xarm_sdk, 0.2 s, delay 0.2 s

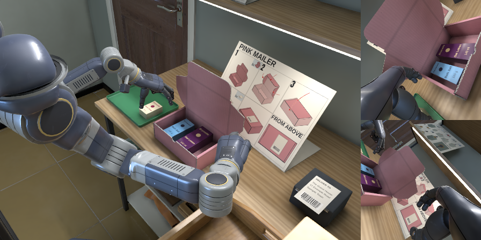R 478 -326 188, 60 14 -79, 58 60 55, 43, tips 15 18 124, 23 76 125, 6 76 125, -10 40 66, -21 39 59. L 516 85 115, 14 8 -99, -86 50 -8, 92, tips 15 7 125, 24 -100 125, 6 -100 125, -10 -40 66, -21 -39 59. Base. Camera 5 -684 789, 49 60 -63, 77 -63 -1
right.set_servo_cartesian([478.3, -326.1, 188.5, 144.9, 16.2, 124.5])
right.set_gripper_position(384)
right.move_thumb(15.1, 17.7, 124.3)
right.move_index(23.4, 76.1, 125.0)
right.move_middle(6.1, 75.9, 125.4)
right.move_ring(-9.7, 40.2, 66.4)
right.move_little(-21.2, 39.2, 59.4)
left.set_servo_cartesian([516.1, 84.6, 115.4, -175.2, 8.4, -119.6])
left.set_gripper_position(816)
left.move_thumb(14.9, 7.0, 124.5)
left.move_index(24.0, -100.3, 125.0)
left.move_middle(6.4, -99.9, 125.5)
left.move_ring(-9.9, -40.0, 65.8)
left.move_little(-21.1, -39.2, 59.4)
base.move(0.0, 0.0, 0.0)

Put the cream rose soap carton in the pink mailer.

right.set_servo_cartesian([478.5, -326.0, 188.4, 144.9, 16.2, 124.5])
right.set_gripper_position(385)
right.move_thumb(15.2, 17.7, 124.4)
right.move_index(23.5, 76.5, 125.2)
right.move_middle(6.0, 76.1, 125.4)
right.move_ring(-9.8, 40.6, 66.3)
right.move_little(-20.7, 39.2, 59.4)
left.set_servo_cartesian([539.9, 155.7, 97.5, -178.9, 1.5, -95.6])
left.set_gripper_position(812)
left.move_thumb(15.0, 7.0, 124.5)
left.move_index(23.9, -100.0, 125.6)
left.move_middle(6.3, -100.1, 125.5)
left.move_ring(-10.1, -40.7, 65.7)
left.move_little(-21.1, -39.0, 59.0)
